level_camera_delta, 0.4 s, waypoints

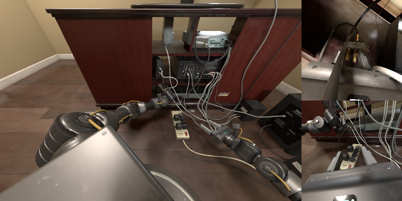R 344 520 368, -43 24 87, 90 0 44, 60. L 88 582 740, -20 61 76, 93 -12 35, 38. Head 45 41. Camera 617, 0 66 75, 100 0 0

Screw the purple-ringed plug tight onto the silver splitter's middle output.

R499500501 L500500500500500500495 E501500
